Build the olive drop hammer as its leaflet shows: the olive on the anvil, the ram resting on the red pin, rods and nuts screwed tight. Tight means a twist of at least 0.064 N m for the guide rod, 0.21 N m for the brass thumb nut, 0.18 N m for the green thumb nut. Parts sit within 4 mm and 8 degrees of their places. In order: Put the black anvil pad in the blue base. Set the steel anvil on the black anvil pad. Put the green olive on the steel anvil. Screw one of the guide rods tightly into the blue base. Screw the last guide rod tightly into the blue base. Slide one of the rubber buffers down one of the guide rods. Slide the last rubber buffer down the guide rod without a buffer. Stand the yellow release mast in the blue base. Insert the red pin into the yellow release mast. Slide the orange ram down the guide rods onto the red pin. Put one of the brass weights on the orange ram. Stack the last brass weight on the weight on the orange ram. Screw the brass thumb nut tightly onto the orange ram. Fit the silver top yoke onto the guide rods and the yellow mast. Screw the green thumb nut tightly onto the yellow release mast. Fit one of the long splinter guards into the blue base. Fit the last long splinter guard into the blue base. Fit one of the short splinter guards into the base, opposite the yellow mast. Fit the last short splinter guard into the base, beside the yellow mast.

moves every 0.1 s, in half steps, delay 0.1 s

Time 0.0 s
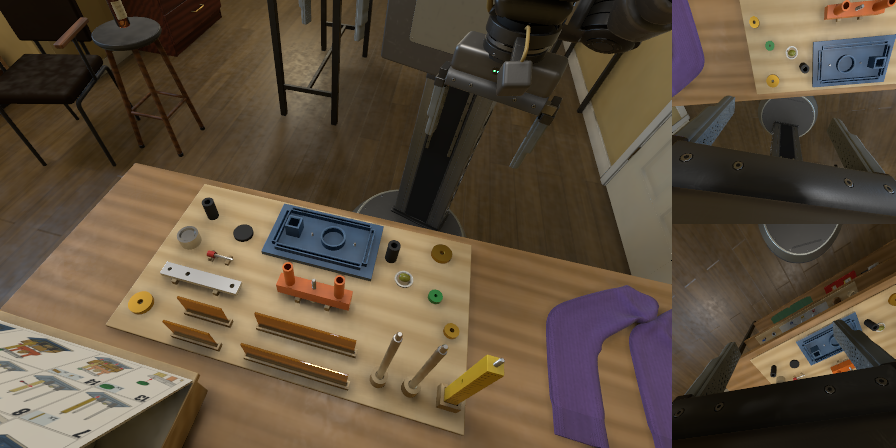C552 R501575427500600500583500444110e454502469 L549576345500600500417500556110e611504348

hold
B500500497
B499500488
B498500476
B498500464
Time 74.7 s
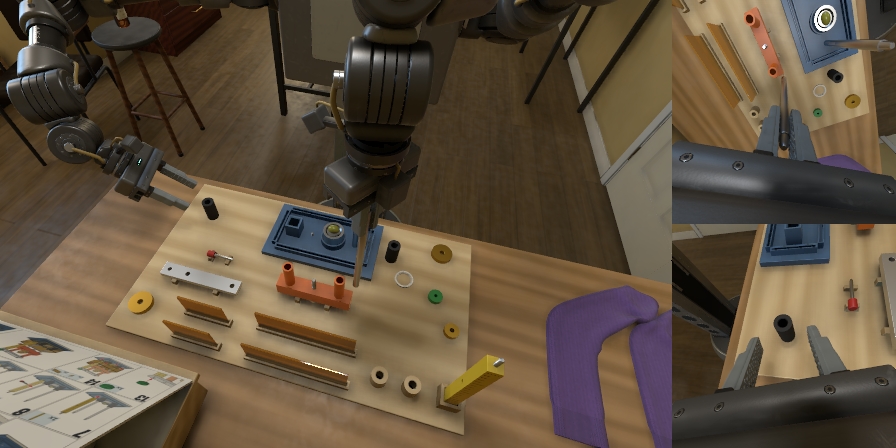C552 R426641378574567498498499400053e366567439 L510597330500600499565500576012e568515345

L442498599501394502500e455488517
L441498600503394500500e449484521
L442504599503394500500e444486525
L444516598500398500500e438490526
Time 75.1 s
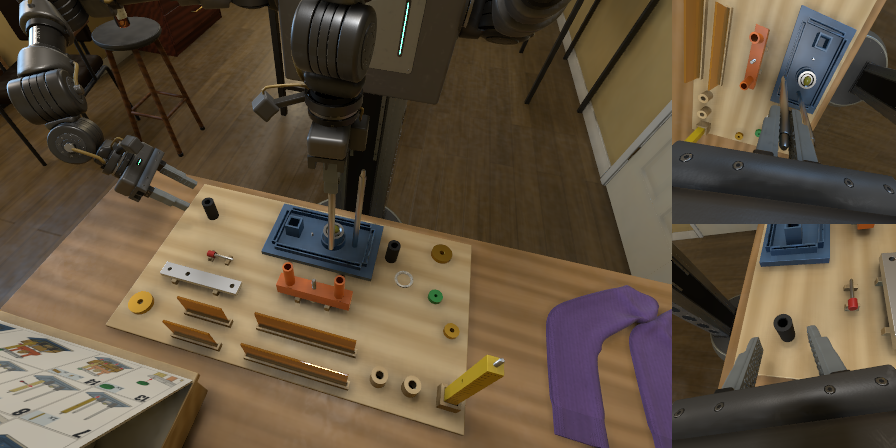C552 R426641378574567498498499400053e366566439 L498597349500600500499500600012e559512349

L452532588500408500500e440510515
L469546556500440500500e456530499
L485550528503470500500e473536490
L497534507
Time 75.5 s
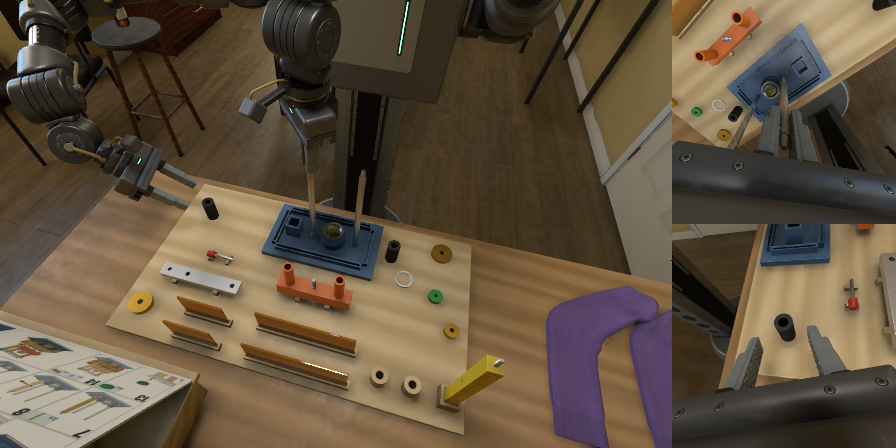C552 R425641378574567498498499400053e366566439 L492604362501600499457501590012e550514351

L500512500
hold
hold
L500506500
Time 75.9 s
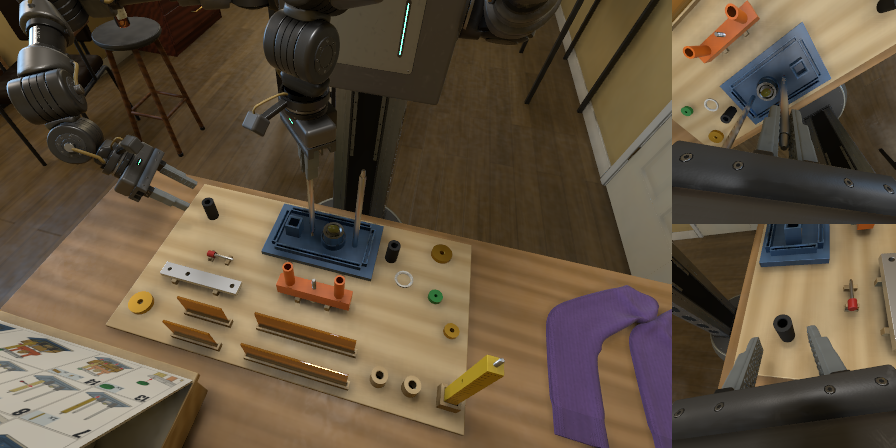C552 R426641378574567498498499400053e366567439 L491607362500600500455500589012e549517350

L499516498
L499522498
L500520500
L500512500
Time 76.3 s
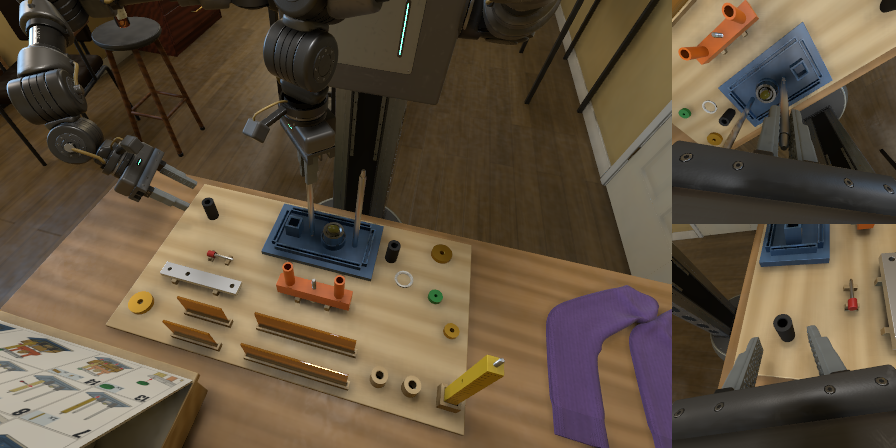C552 R426641378574567498498499400053e366567439 L491610362500600500455500589012e548520349

hold
hold
hold
L500502500500548500500
L501502502500598500500e497484510
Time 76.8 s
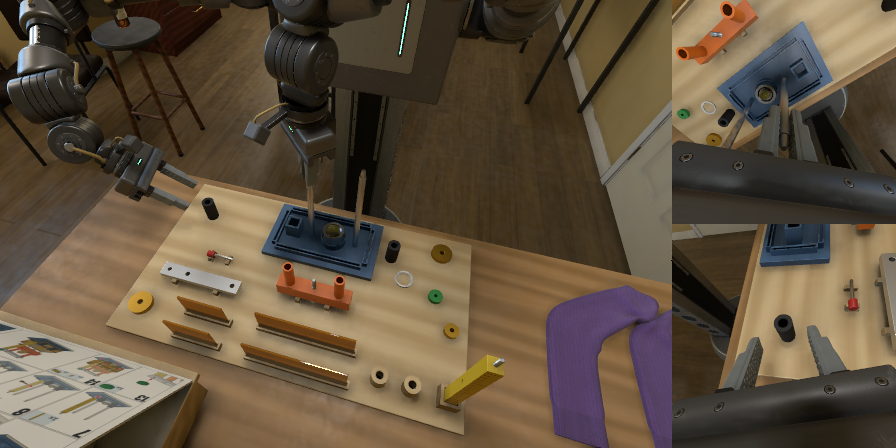C552 R426641378574567498498499400053e366567439 L491611362500600500456500590012e548520349

L501502502500628500500
L501502502500630500500e496476515
L501502502500630500500
L501502502500628500500e495476518
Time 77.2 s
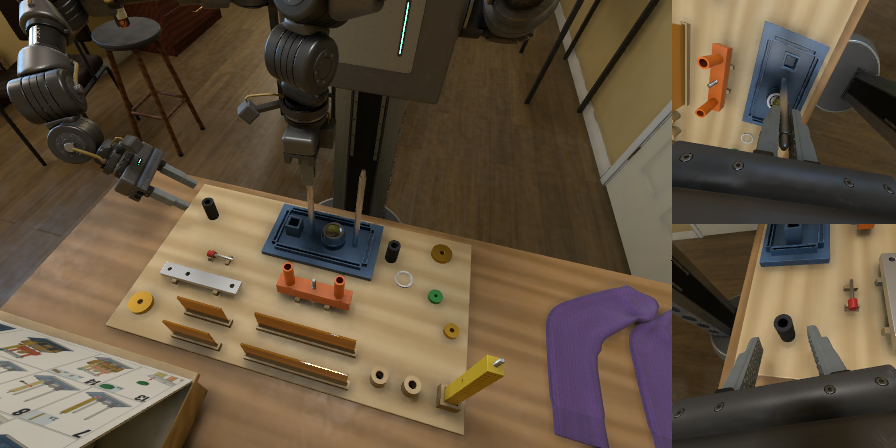C552 R426641378574567498498499400053e366566439 L491611362500600500539500592012e547515352

L501502502500630500500
L501502502500628500500
L501500502500628500500e495478518
L503500500500630500500
